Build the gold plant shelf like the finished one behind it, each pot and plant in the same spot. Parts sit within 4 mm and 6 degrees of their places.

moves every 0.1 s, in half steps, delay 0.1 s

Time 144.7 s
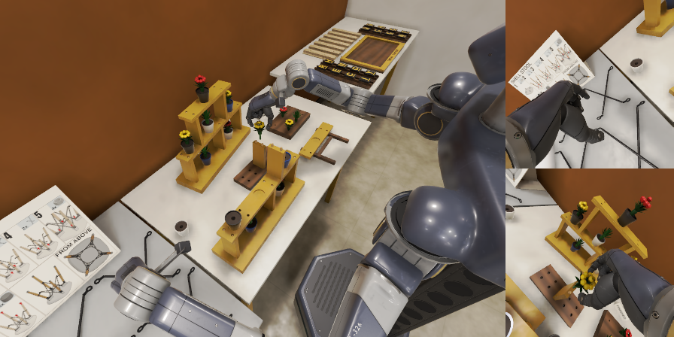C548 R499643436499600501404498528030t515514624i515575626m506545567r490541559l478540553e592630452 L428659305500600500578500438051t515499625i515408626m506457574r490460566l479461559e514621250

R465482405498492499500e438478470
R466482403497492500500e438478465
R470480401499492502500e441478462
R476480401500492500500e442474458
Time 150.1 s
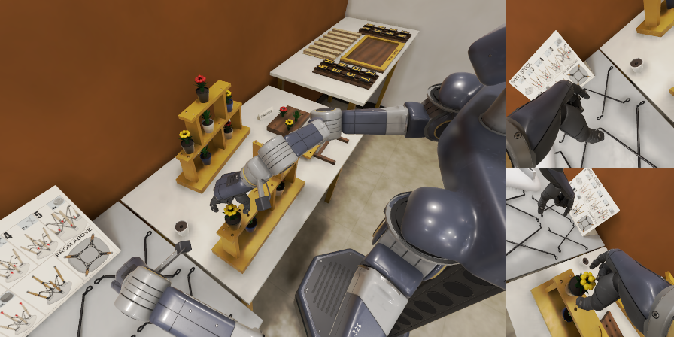C548 R478644348497600502400497506044t515506624i515587626m506543574r490541564l478540557e551618406 L428659305500600500578500438051t515499625i515408626m506457574r490460566l479461559e514621250

R503458502r500499501
R502436507e492462497
R505444529m500500501l500499501e498466516
R509474567
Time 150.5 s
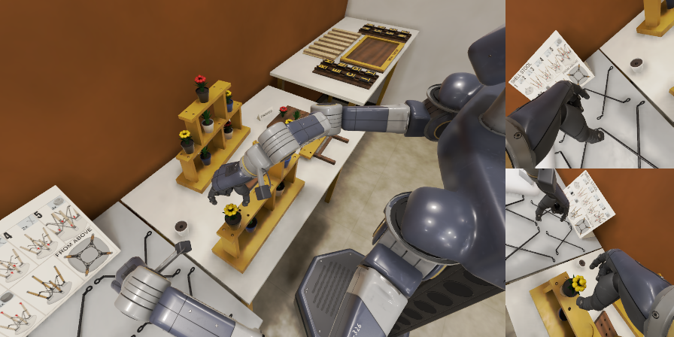C548 R478634349497600502400497506044t515506624i515587626m506543574r490540566l478540558e550613405 L428659305500600500578500438051t515499625i515408626m506457574r490460566l479461559e514621250

R510502596
R508518604
R508524604l501500501
R510526601e538526565
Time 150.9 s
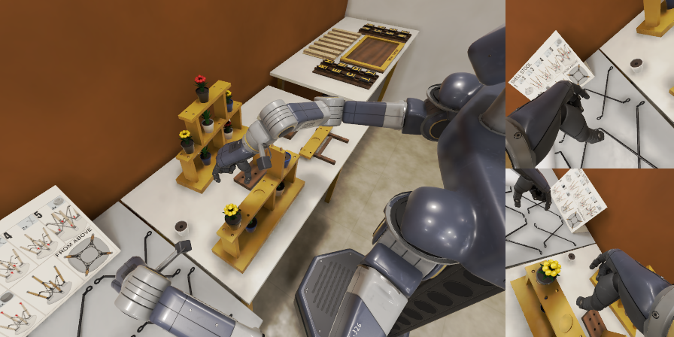C548 R479635369497600502400497506044t515506624i515587626m506543575r490540566l478539559e555615419 L428659305500600500578500438051t515499625i515408626m506457574r490460566l479461559e514621250

R512526600500500497500e544522564
R512526603
R515526602
R519528600
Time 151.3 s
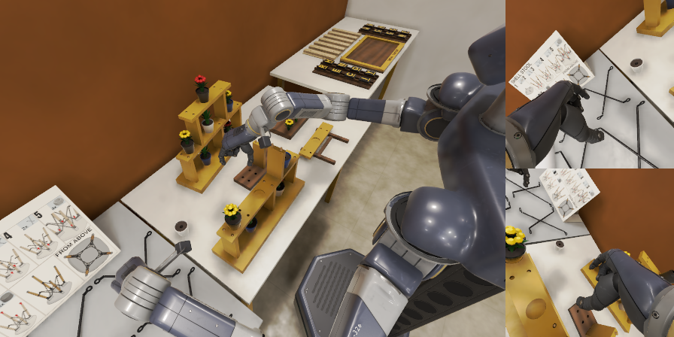C548 R481641391498600501400498506044t515506624i515587626m506543575r490540566l479539560e564621432 L428659305500600500578500438051t515499625i515408626m506457574r490460566l479461559e514621249

R523526601
R527526599e556524543
R533528596e558522539
R535530595e560526533
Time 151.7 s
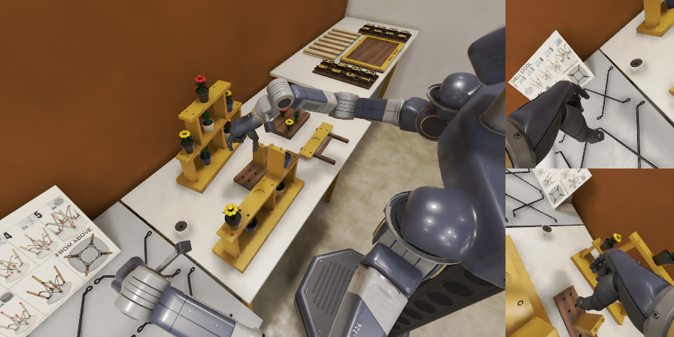C548 R486647413498600501400498506044t515506624i515587626m506543575r490540566l479539560e576628442 L428659305500600500578500438051t515499625i515408626m506457574r490460566l479461559e514621249

R538530595e559526528
R541528594498500499500
R541528594
R540530596
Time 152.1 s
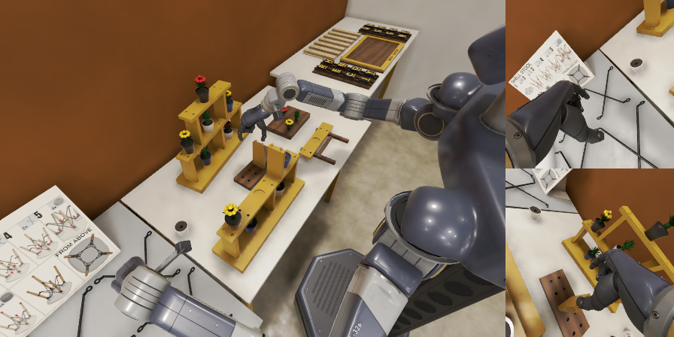C548 R494654434499600501400499506044t515506624i515587626m506543575r490540566l479539560e589633449 L428659305500600500578500438051t515499625i515408626m506457574r490460566l479461559e514621250

R541530594
R543528591e547510514
R547528589
R552530590
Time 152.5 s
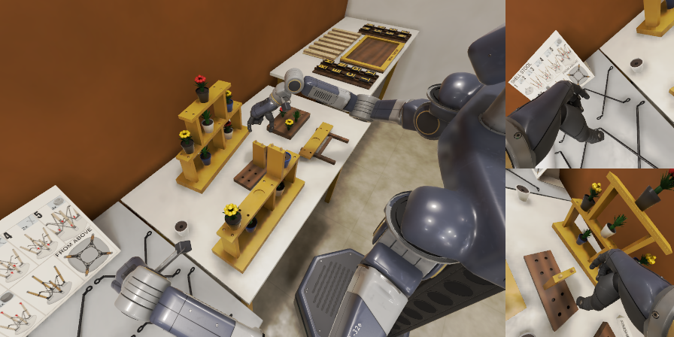C548 R503661455499600501400499506044t515506624i515587626m506543575r490540566l479539560e601638452 L428659305500600500578500438051t515499625i515408626m506457574r490460566l479461559e514622250

R555530585
R561530582
R565528580500500497500e543506503
R568530575e540502503
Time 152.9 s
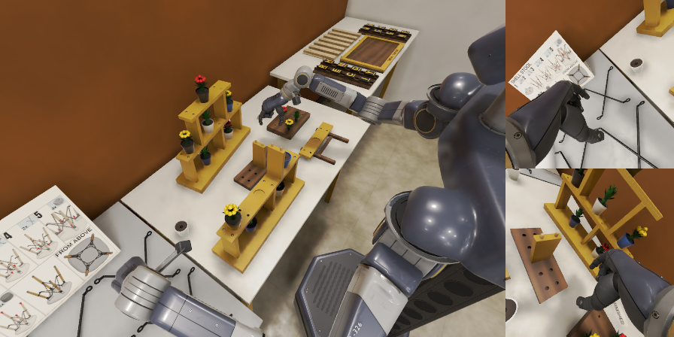C548 R515668473499600500400499506044t515506624i515587626m506543575r490540566l479539560e611641453 L428659305500600500578500438051t515499625i515408626m506457574r490460566l479461559e514622250

R571530575e539504502
R571530575
R563526569
R555522557
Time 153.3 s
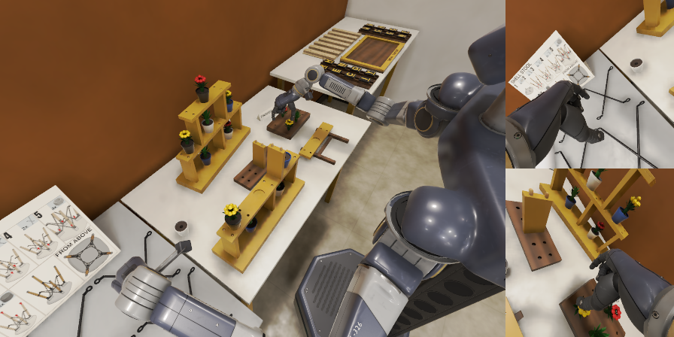C548 R530674490500600500400500506044t515506624i515587626m506543575r490540566l479539560e620642453 L429659305500600500578500438051t515499625i515408626m506457574r490460566l479461559e514622250

R541516542
R528510526
R516504515
R508502506500500500500
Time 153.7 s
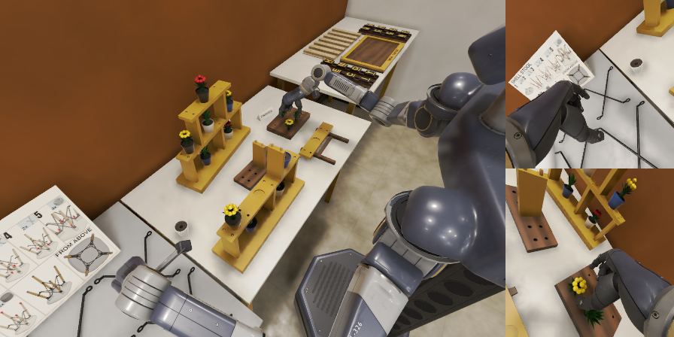C548 R538678498500600500400500506044t515506624i515587626m506543575r490540566l479539560e623643453 L429659305500600500578500438051t515499625i515408626m506457574r490460566l479461559e514621250

L503498500
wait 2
R501498498
hold
R500498497
hold
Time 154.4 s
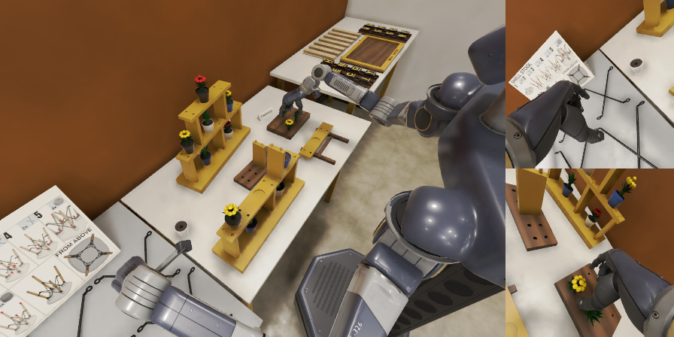C548 R538678499500600500400500506044t515506624i515587626m506543575r490540566l479539560e623643453 L429659305500600500578500438051t515499625i515408626m506457574r490460566l479461559e514621250

hold
hold
R501516498499500504500t500505500i500497500
R501532498500500507500
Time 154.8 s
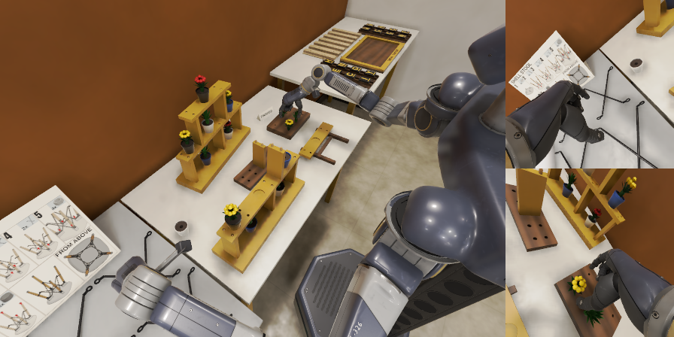C548 R538678498500600500400500506044t515506624i515587626m506543575r490540566l479539560e623643453 L429659305500600500578500438051t515499625i515408626m506457574r490460566l479461559e514621250

R501538498i500497500
R501536498t500504500i500497500e500510493
R501528498t500504500i500496500e501504496
R503518500
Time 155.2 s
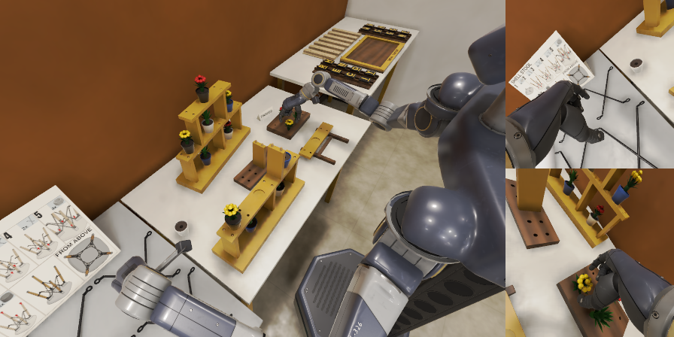C548 R537686498497600500400497506037t515511624i515584626m506543575r490540566l479539560e623646450 L429659305500600500578500438051t515499625i515408626m506457574r490460566l479461559e514622250

Rt500503500i500496500
R501502498t500503500i500495500
Rt500503500i500495500
Rt500504500i500494500
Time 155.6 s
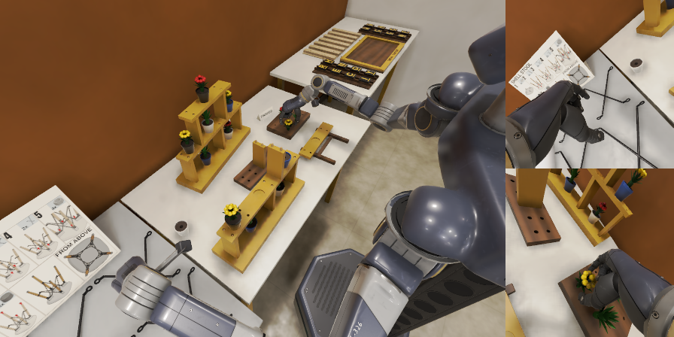C548 R538688498497600500400497506031t515515624i515580626m506543575r490540566l479539560e623647450 L429659305500600500578500438051t515499625i515408626m506457574r490460566l479461559e514621250

Rt501502500i501497499m500500499
Rt501505499i501494499m500500497r500500498l500500498
Rr500500497
Rt500507499i500494499m500500497l500500497
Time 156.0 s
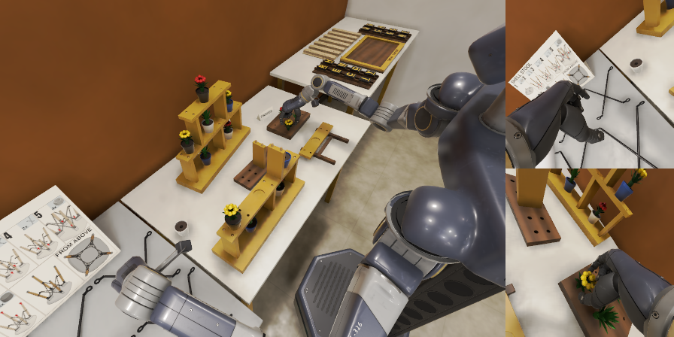C548 R537688498497600500400497506029t515515624i515577625m506543573r490540566l479539559e623647450 L429659305500600500578500438051t515499625i515408626m506457574r490460566l479461559e514621250

Rm500500497r500500497
Rt500506500m500500497r500500497l501500498
Rm500500497l501501498
hold
